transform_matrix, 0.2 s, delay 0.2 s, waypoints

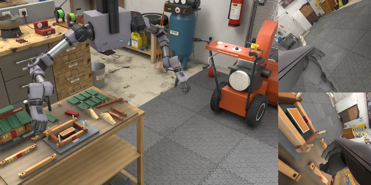R 483 -660 850, 5 -47 -88, 95 29 -10, 18, tips 15 31 124, 22 64 125, 5 63 124, -11 40 66, -27 38 59. L 302 443 708, 0 0 -100, -100 0 0, 96, tips 15 12 123, 26 -105 124, 5 -106 125, -16 -106 122, -40 -102 103. Base. Camera 1783 -789 1755, -75 44 -49, 51 86 -1
right matrix: -0.307 0.950 0.052 0.483 0.830 0.294 -0.474 -0.660 -0.466 -0.103 -0.879 0.850; gripper: 0.018; thumb: 0.015 0.031 0.124; index: 0.022 0.064 0.125; middle: 0.005 0.063 0.124; ring: -0.011 0.040 0.066; little: -0.027 0.038 0.059
left matrix: 0.001 -1.000 0.002 0.302 -1.000 -0.001 0.000 0.443 0.000 -0.002 -1.000 0.708; gripper: 0.096; thumb: 0.015 0.012 0.123; index: 0.026 -0.105 0.124; middle: 0.005 -0.106 0.125; ring: -0.016 -0.106 0.122; little: -0.040 -0.102 0.103
base: 0.000 0.000 0.000

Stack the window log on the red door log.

right matrix: -0.321 0.941 0.109 0.501 0.819 0.334 -0.466 -0.736 -0.475 -0.061 -0.878 0.817; gripper: 0.021; thumb: 0.015 0.029 0.124; index: 0.022 0.065 0.125; middle: 0.005 0.065 0.125; little: -0.027 0.038 0.060
left matrix: 0.001 -1.000 0.002 0.303 -1.000 -0.001 -0.001 0.444 0.001 -0.002 -1.000 0.709
